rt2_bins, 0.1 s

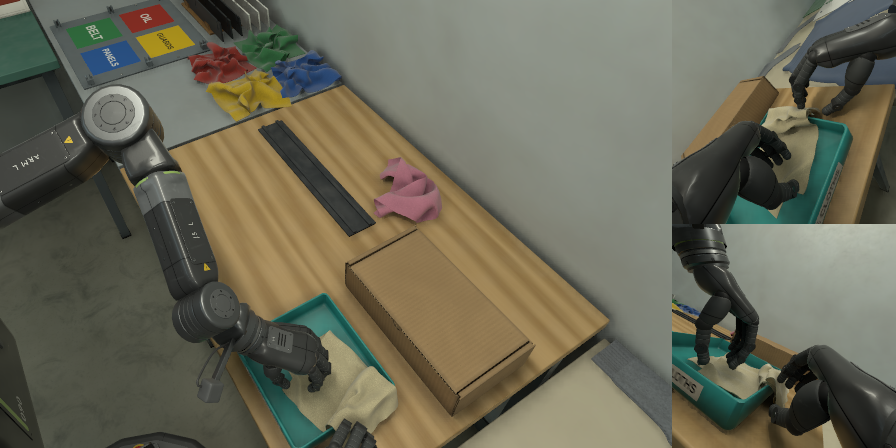R 430 -251 38, 55 48 -69, 70 18 69, 30, tips 15 24 124, 21 69 125, 4 69 125, -13 69 122, -27 72 109. L 423 -136 38, 6 -4 -100, -82 57 -7, 28, tips 15 -25 125, 21 -68 126, 4 -68 125, -13 -69 122, -27 -71 109. Base. Camera 282 -465 841, 36 55 -76, 84 -54 0

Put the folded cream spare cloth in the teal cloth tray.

0 128 128 128 128 128 128 175 128 128 128 128 128 128 128 128 128 128 128 128 128 128 128 129 127 125 128 128 129 180 128 128 128 128 128 128 128 128 128 128 128 128 128 128 128 128 128 128
